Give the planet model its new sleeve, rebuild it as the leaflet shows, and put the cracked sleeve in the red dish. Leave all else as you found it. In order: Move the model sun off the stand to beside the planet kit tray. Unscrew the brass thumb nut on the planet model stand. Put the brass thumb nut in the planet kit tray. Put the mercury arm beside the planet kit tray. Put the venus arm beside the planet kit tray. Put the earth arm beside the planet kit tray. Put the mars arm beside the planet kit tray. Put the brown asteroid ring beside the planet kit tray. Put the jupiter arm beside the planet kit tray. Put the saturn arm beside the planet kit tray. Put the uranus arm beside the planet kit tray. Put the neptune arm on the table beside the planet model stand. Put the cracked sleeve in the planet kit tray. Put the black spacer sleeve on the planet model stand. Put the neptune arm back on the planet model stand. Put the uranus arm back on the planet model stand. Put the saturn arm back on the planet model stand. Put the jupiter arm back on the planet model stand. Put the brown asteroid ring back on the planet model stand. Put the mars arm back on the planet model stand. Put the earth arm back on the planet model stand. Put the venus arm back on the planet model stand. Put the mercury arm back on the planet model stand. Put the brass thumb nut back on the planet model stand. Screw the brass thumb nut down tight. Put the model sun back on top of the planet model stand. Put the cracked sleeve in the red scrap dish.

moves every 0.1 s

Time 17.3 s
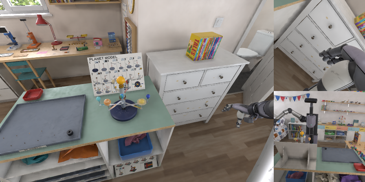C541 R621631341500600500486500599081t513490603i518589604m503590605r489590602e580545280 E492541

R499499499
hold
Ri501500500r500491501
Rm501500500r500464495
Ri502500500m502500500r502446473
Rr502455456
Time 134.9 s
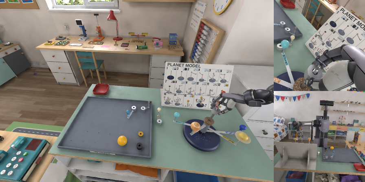C541 R591607335464593488468500595023t513521604i520555605m506557605r492534550e609584247 E492541

R498452500t501521493i499489496m499489496r500501498
R493456501500501500500t501516496i499492498m499492497r500501498
R476473505500503500500t502517496m500491497
R456494511500506500500t502519494i498491497m500490496r500501499
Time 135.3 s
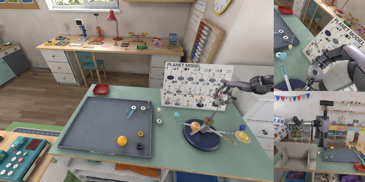C541 R586594336464593489471500596023t512521604i520555605m505557605r492535548e608580250 E492541

R442515515499508500500t502521493i498489497m500489496
R435527517499509500500t502522493m500488496r500501499
R434532517500509500500
R433534516501509500500
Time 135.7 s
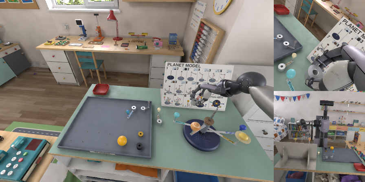C541 R564603342464593492481501598022t512521604i520555605m506557606r492536547e608578253 E492541

R433534516501509500500
R433534516501509500500
R433534516500509501500e482483539
R433535516500509501500e477485544
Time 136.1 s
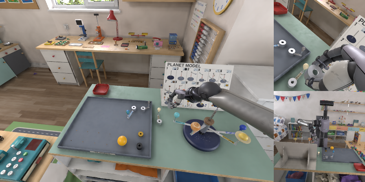C541 R541615348463593496492501600022t512521604i520555605m506557606r492536547e603572263 E492541

R433534517501509501500
R433534517501508500500
R433534516501509500500
R434535516501509500500
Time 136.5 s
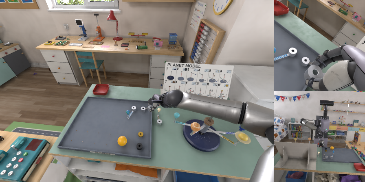C541 R517628355463593500503501600022t512521604i520555605m506557606r492536547e591568281 E492541

R440538514501508501500
R449543512501507501500
R465548508e465528527
R480550505501503500500
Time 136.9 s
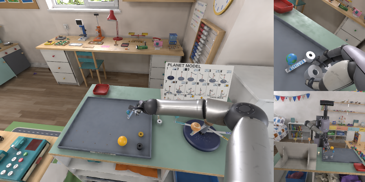C541 R501644359462593503510501599022t512521604i520555605m506557606r492536547e575572295 E492541

R492544502
R497534500
R499523499
R499515499
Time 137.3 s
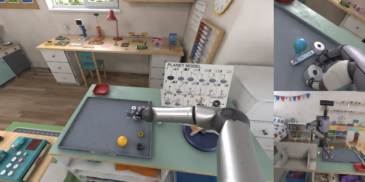C541 R499656359462593504511500599022t512521604i520555605m506557606r492536547e570581298 E492541

R500508499
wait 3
R499499499
hold
Rt501512497i500494498m499494498
Rt500499500i500499500m500499500
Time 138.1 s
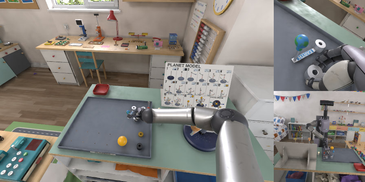C541 R499658359463593504511500599023t512521604i520555605m505557606r492536547e570582298 E492541

Rt500498500i500502500m500501500
Rt500498500i499503500m500503500
Rt500497500i499504500m500504500
Rt500493500i500508500m500508500r500499502
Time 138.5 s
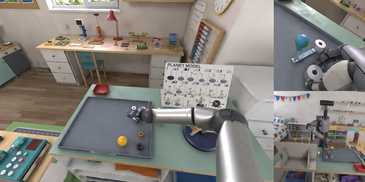C541 R499658359463593504511500599030t512517604i519559606m505560606r492536547e570582298 E492541

Rt501486500i500515500m500514500r500499504
Rt501489500r500499504
Rr500499505
Rt500498500r500499505
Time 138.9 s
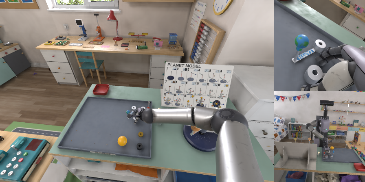C541 R499658359463593504511500599054t513506605i519573606m505573606r492534552e570582298 E492541

hold
hold
R499491499r500500501
R499477499
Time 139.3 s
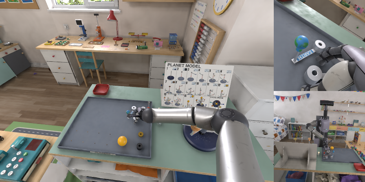C541 R499656359463593504511500599055t513505605i519573606m505573606r492534555e570582298 E492541

R503460499
R508448497
R520444493
R536448489499499500500
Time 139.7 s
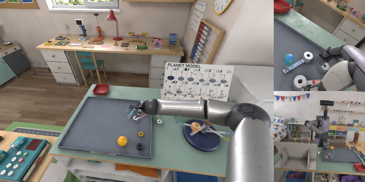C541 R504638358463593505512500599055t513505605i519573606m505573606r492534555e576572295 E492541

R551455485499498500500
R560461483e551493453
R564465481500498500500e550504448
R565466481500498500500
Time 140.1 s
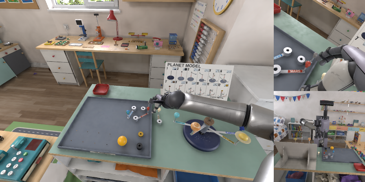C541 R526624352462593504510500600055t513505605i519573606m505573606r492534555e592568280 E492541

R566466481500498499500
R566467481500498499500
R566467481499497499500
R566467481
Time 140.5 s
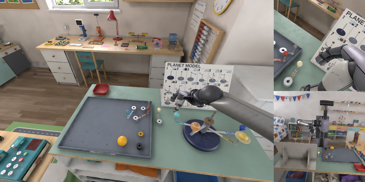C541 R549612346463593503507500600055t513505605i519573606m505573606r492534555e605574260 E492541

R566467482499498500500
R566467482500498500500
R567466482500498500500
R567466481
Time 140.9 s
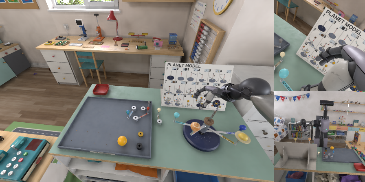C541 R573600340462592502505500600055t513505605i519573606m505573606r492534555e609583248 E492541

R561471483499498499500
R550481486
R534490491
R518496495
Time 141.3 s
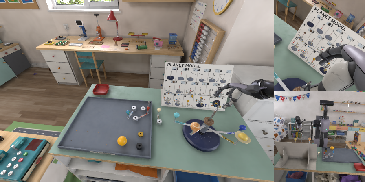C541 R590594335462593501503500600055t513505605i519573606m505573606r492534555e609586244 E492541

R506498498500500500500
hold
hold
R499512500
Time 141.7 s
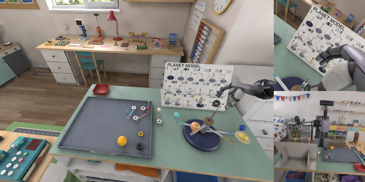C541 R591594335462593501503500600055t513505605i519573606m505573606r492534555e609586244 E492541

R499526500
R499540500
R499547500
R499549500
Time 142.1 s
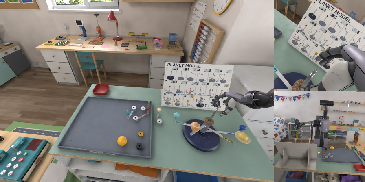C541 R591608335462593501503500600055t513505605i519573606m505573606r492534555e609590241 E492541

R499549500
R499547500
R499544500
R499535499
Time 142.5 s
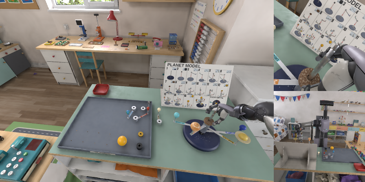C541 R591625335462593501503500600055t513505605i519573606m505573606r492534555e609593238 E492541

R499524499
R499513500
hold
hold
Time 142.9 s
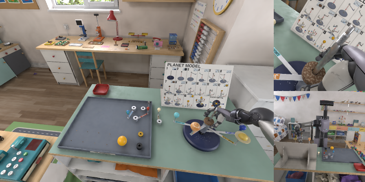C541 R591630335462593501503500600055t513505605i519573606m505573606r492534555e609594237 E492541

hold
Rt500503500i501497500m500496500
Rt500504500i501496500m500495500
Rt500504500
Rt500504500i500495500m500495500
Rt500504500i500495500m500494500
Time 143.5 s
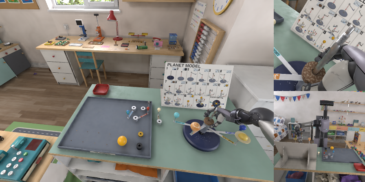C541 R591630335462593501503500600046t513509605i520569606m505568606r492534555e609594237 E492541

Rt500504500i500495500m500494500
Rt500504500i500495500m500494500
Rt500499500i500494500m500499500
Ri500494500m500500499
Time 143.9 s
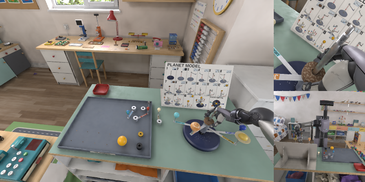C541 R591630335462593501503500600040t513511605i520563606m505564606r492534555e609594237 E492541

Rt500507499i499497499m500495498
Rt501516498i499495499m500491498r500500498
Ri499494499
R499497499t501516498i499493499m500492498r500500497
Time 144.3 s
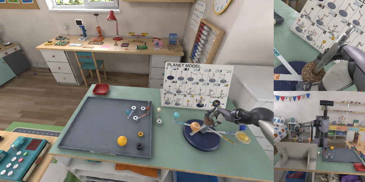C541 R591630335462593501503500600038t513513605i520563606m505563606r492534554e609594237 E492541

R499485499i499492499m500491498
R499472500i499492498r500500498
R499460500r500500498
R499454500
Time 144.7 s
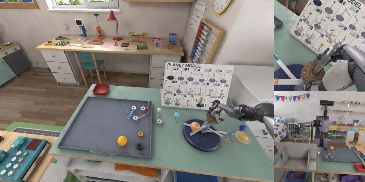C541 R591622335462593501503500600037t513513605i520562605m506563606r492534551e609593237 E492541

R499452500r500500498
R499451499
R499452499r500501498
R497451500
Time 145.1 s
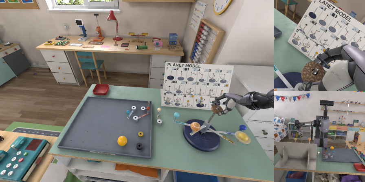C541 R591605335462593501503500600037t513513605i520562605m506563606r492534549e609590241 E492541

R488453503
R477460507i499493499r500501498
R459483511500501500500
R444508515
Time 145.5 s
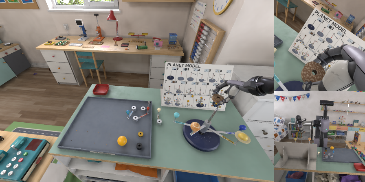C541 R584591337462593501503500600037t513513605i520562605m506563606r492535547e609583246 E492541

R435527517500502500500
R432535518500502500500t501517496i499492498m499491497r500501500
R432537517500502500500t502519496i499491498m499490497
R433538517t502521495i499490498m499489496
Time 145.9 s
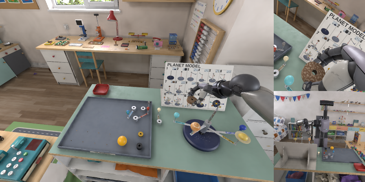C541 R561602343463593502506501600037t513513604i520562605m505562606r492536547e607578253 E492541

R433538517501502500500m500489497
R433538517
R432538517500502501500
R432538517500502501500e467484552
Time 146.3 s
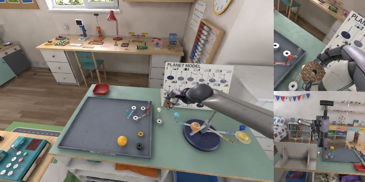C541 R537616349463593502508501600037t513513604i520562605m505562606r492536547e601570268 E492541

R432538517
R433538517501502500500
R435539517
R439542515
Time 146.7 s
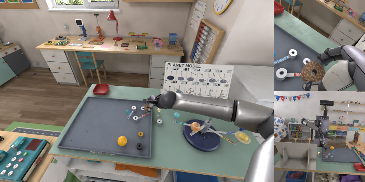C541 R514630356463593503510501599037t513513604i520562605m505562606r492536547e585567287 E492541

R452547512501501501500
R467550508
R483545504
R493535501
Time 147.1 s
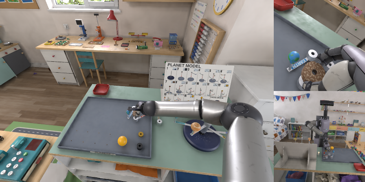C541 R500647359462593503511501599037t513513604i520562605m505562606r492536547e572574297 E492541

R498524500t500520496
R499516499
R500509499
hold
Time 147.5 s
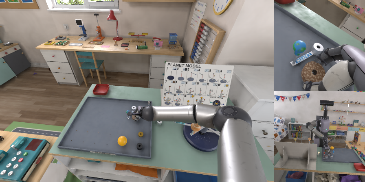C541 R500654359462593504511500599037t512513604i520562605m505562606r492536547e570579298 E492541

hold
hold
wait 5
Rt500511499i499495500m500494499
Rt500501500i500499500m500499500
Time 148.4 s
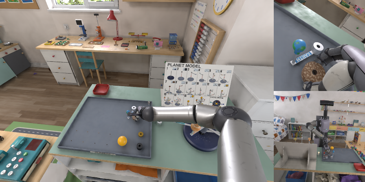C541 R500654359462593504511500599037t512513604i520562605m505563606r492536547e570579298 E492541

Rt500499500i500502500m500501500
Rt500498500i500503500m500503500
Rt500497500i500504500m500504500
Rt500493500i500508500m500509500r500499502
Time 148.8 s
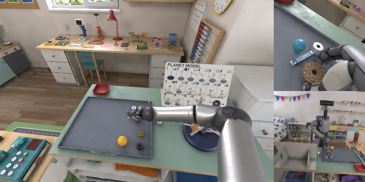C541 R500654359462593504511500599043t512510605i520565606m505565606r492536547e570579298 E492541

Rt500494500i500508500r500499504
Rt500497500m500506499r500499504
Rr500499505
Rr500499504
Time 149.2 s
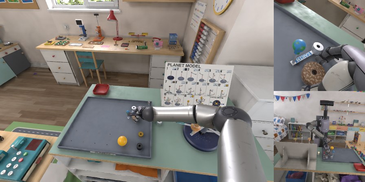C541 R500654359462593504511500599055t512505605i520573606m505573605r492535551e570579298 E492541

R499491499r500499504
R499478499e505491497
R504462498
R513450495500499499500
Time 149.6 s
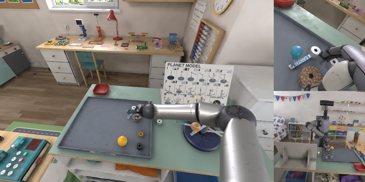C541 R500648359462593504511500599055t512505605i520573606m505573605r492534555e572576297 E492541

R527447492500498499500
R543452488500497500500
R555460484500496500500
R561464482500495500500
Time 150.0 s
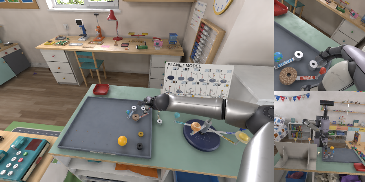C541 R514631356463593503508500600055t512505605i520573606m505573605r492534555e585567286 E492541

R563467482499494500500e547505448
R563467482499494500500e542514447
R563467482500494500500
R564467482500494500500
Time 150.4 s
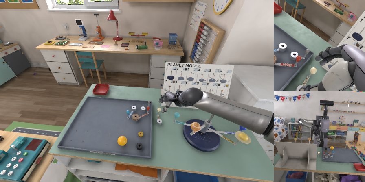C541 R537619349462593501501500600055t512505605i520573606m505573605r492534555e601571268 E492541

R564468482500494500500
R564468482499494499500
R564468482499494499500
R565467483499495499500
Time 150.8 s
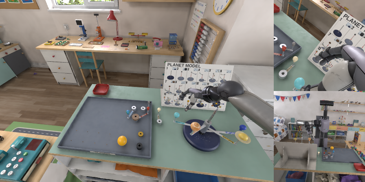C541 R560607343462593498494500600055t512505605i520573606m505573605r492534555e608579253 E492541

R565467483500495500500
R564467483500495500500
R558473484500495500500
R548482487499496499500
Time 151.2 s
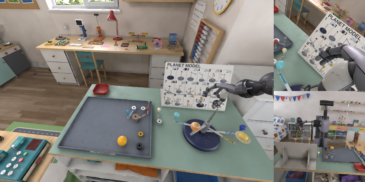C541 R582596337462592496488499599055t512505605i520573606m505573605r492534555e609583247 E492541

R533490491499497499500
R517496495
hold
hold
